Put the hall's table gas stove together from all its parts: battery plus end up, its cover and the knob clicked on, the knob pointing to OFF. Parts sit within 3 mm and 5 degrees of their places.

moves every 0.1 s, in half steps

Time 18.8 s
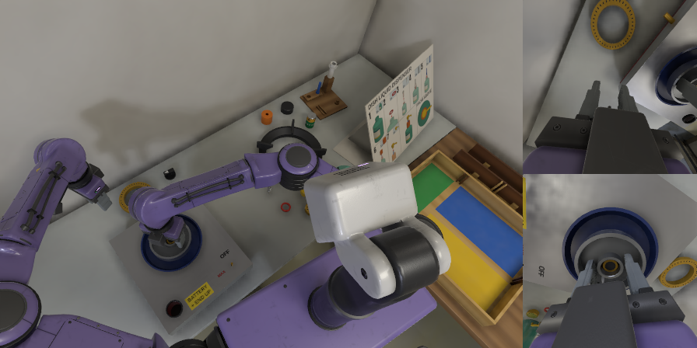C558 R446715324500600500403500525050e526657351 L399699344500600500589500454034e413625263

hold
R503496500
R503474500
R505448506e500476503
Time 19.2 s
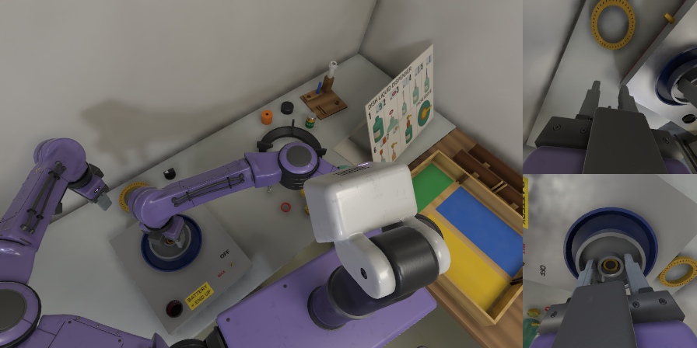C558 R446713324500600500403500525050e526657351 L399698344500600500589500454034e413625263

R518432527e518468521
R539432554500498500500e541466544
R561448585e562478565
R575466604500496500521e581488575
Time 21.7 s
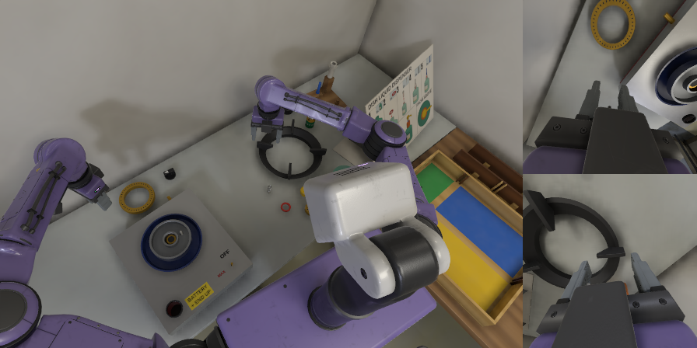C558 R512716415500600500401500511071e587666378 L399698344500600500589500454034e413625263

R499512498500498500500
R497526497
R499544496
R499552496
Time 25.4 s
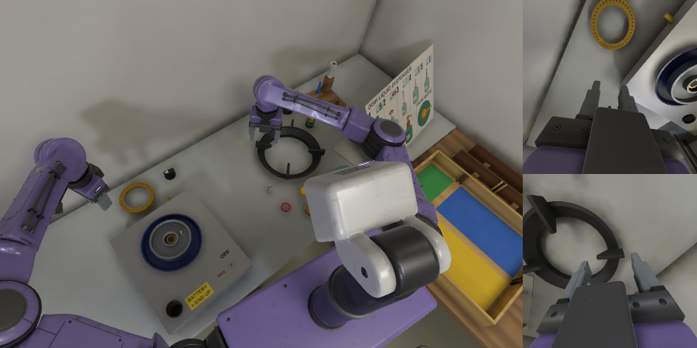C558 R510716414500600500401500512071e586665378 L400698344500600500589500454034e413625263

R503504503
hold
hold
R500500500
R500508500
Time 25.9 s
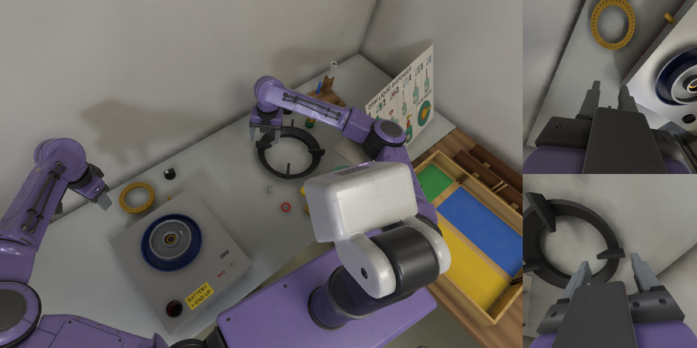C558 R510716415500600500401500512071e586665378 L399698344500600500589500454034e413625263

R498520501
R498536501
R498550501
R500552500
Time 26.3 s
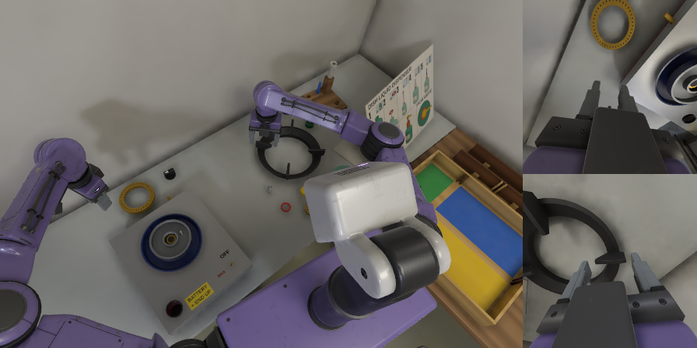C558 R510722415500600500401500512071e586667378 L399698344500600500589500453034e413625263

R501546502e497524497
R501530502e497522497
R500518500e500514497
hold
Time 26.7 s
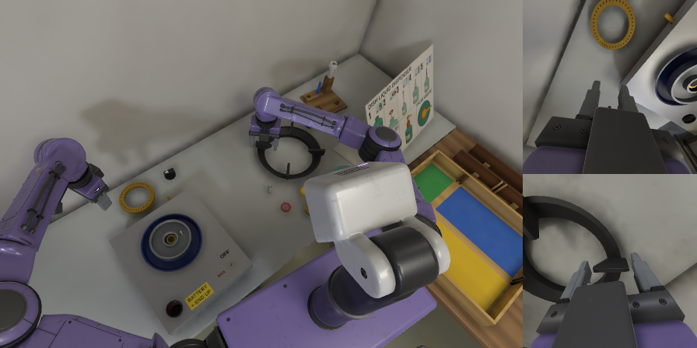C558 R510727415500600500401500512071e585671377 L399698344500600500589500454034e413625263

hold
hold
R500500500500500500460
R500500500500500500460
R500500500500500500460
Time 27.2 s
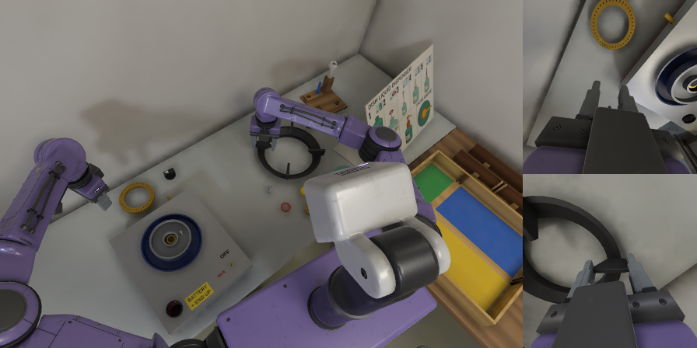C558 R510728415500600500401500512056e585671377 L399698344500600500589500454034e413625263

R500500500500500500490
R500500500500500500490
R500500500500500500490
R500498500
R500490500
R500478500
R500468500
R502464499
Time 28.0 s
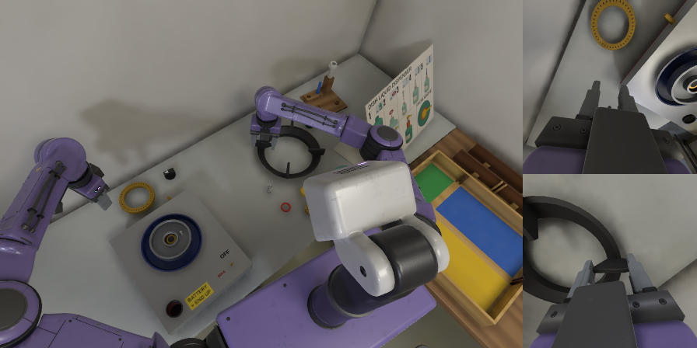C558 R510726415498600500401498512057e586670377 L399699345500600500589500454034e413625263

R500466497500500494500
R500478497
hold
hold
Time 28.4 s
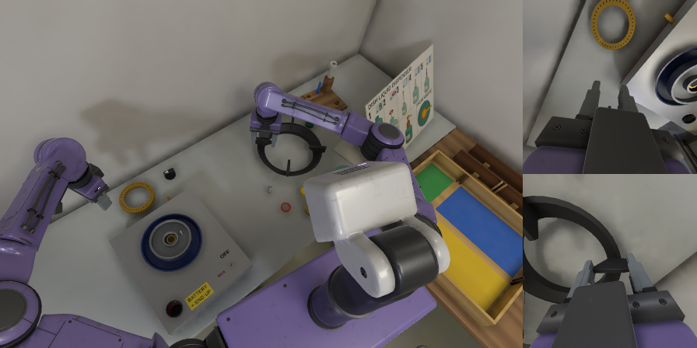C558 R510722415499600500401499512057e586668378 L399699344500600500589500454034e413625263

R502470499
R496444493500504494500
R482414476500514494500e484464503
R462402454500526494500e476452503
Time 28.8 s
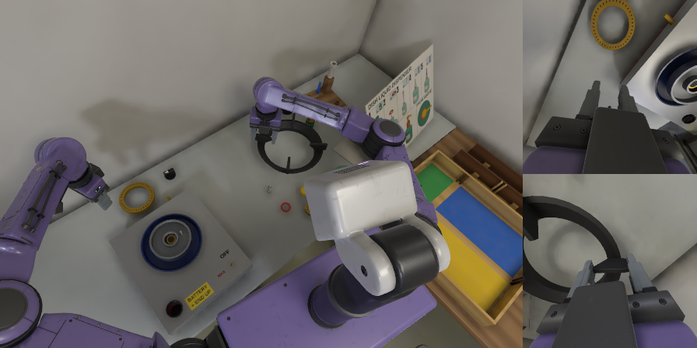C558 R509715414500600500401500515057e585665378 L400698345500600500589500454034e413625263

R441404432500540497500e460448503
R427414420500548497500
R417430408500554497500
R413440403500558497500
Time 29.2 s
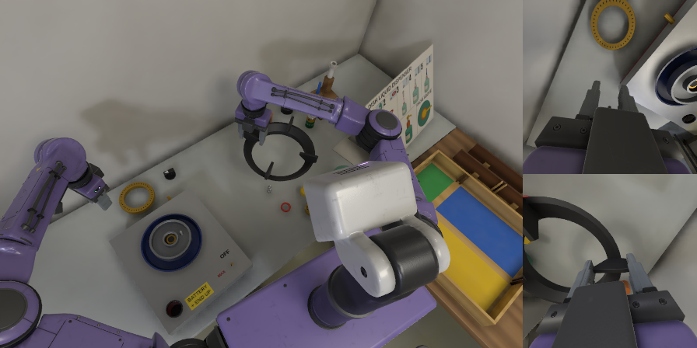C558 R498701402500600500409500541057e578656378 L399699344500600500589500454034e413625263

R410450398500560497500e427450487
R410458398499562496500e422456481
R409466396497562497500e417456475
R408472395497562497500
